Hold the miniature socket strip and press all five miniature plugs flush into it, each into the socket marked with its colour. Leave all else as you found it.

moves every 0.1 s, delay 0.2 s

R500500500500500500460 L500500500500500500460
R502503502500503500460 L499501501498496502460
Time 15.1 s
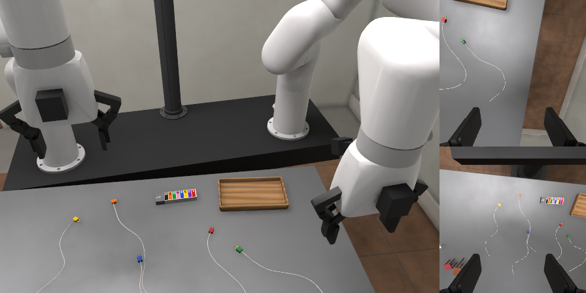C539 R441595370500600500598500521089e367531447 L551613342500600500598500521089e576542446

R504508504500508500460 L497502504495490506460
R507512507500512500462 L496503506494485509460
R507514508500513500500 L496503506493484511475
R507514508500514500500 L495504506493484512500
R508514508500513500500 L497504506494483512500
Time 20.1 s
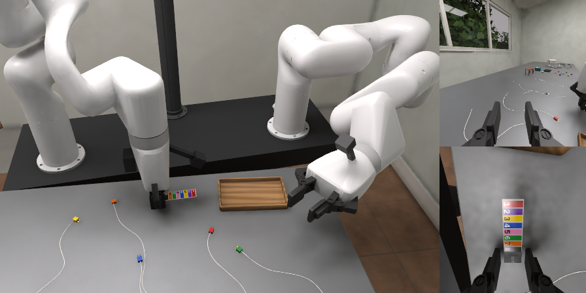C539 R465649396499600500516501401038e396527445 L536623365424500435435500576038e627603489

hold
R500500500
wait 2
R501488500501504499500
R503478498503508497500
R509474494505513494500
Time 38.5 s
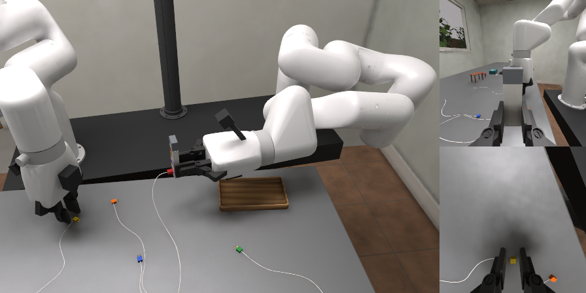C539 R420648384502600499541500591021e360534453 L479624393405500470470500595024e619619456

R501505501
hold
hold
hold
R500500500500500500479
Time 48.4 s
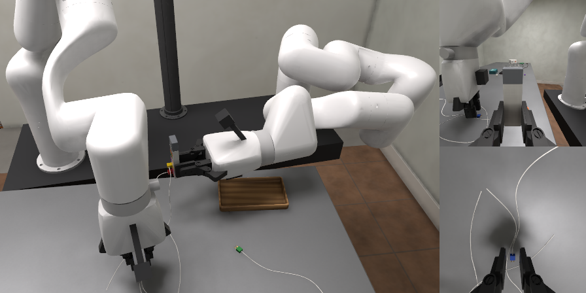C539 R462647354499600502406500467021e426536439 L480624393405500470470500595024e619619456

hold
hold
R500502501
R500504501500501500500
R500505501
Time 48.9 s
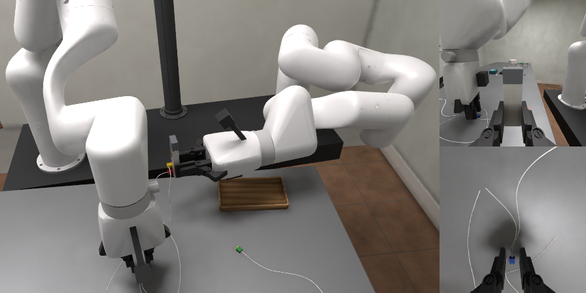C539 R462648354499600502406500466021e426536439 L480624393405500470470500595024e619619456

hold
hold
hold
R500500500500500500488
hold
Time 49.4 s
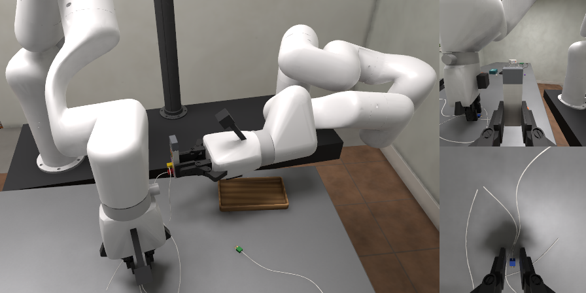C539 R462649355499600502406500467021e426537438 L480624393405500470470500595024e619619456

hold
hold
hold
R500501500500500500497
R500502500
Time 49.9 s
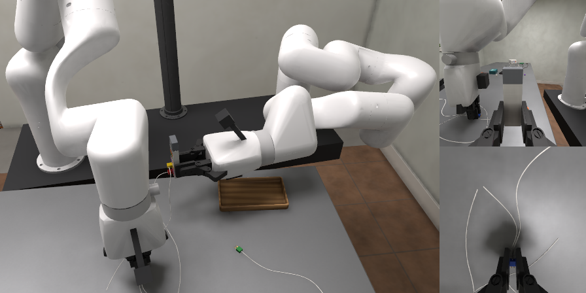C539 R462649355499600502406500467009e426537438 L480624393405500470470500595024e619619456

R500501500
R500494500500502500500
R500483501500506500500e493495507
R500475504499511500500
R499475509500516500500
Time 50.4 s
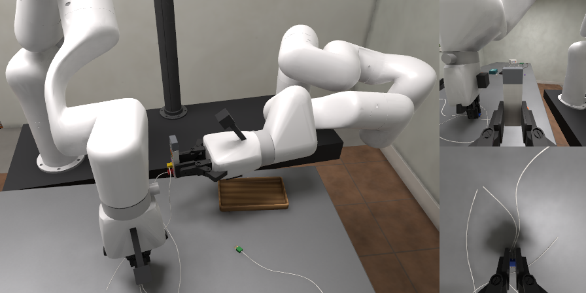C539 R462648355499600502405500469008e426537439 L480624393405500470470500595024e619619456

R497479513500520501500
R497483514500521501500
R498485516500521500500
R497485515500521500500
R497485515500521500500
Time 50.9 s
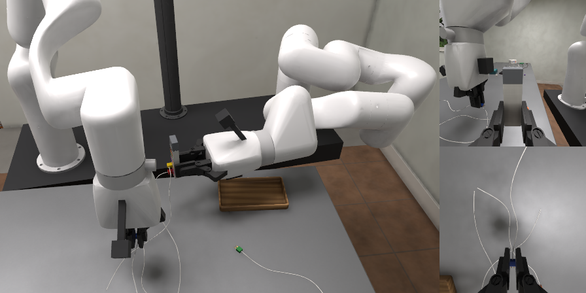C539 R462637360500600501400500498008e416532443 L480624393405500470470500595024e619619456

R498487516501520501500e446494479
R497489515501520501500e445499475
R497487515500520500500e454502483
R498486516500521500500e465503492
R498486515500521500500
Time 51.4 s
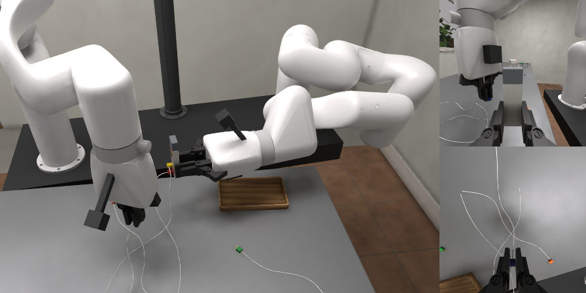C539 R460631367501600501406500534008e393528437 L480624393405500470470500595024e619619456

R497487515500521501500
R497488515500520501500
R498488515501520500500
R497489515501521500500
R498489516501521500500
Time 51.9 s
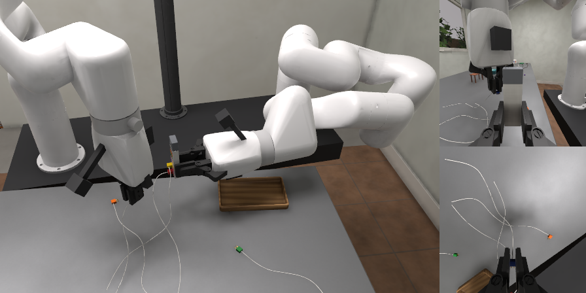C539 R459624375501600500424501565008e378529436 L480624393405500470470500595024e619619456

R499489516500520500500e485503504
R499491516500520500500e487503504
R501491517500521500500e490502505
R508493518501519500500e498500505
R517496519501516500500e508497503
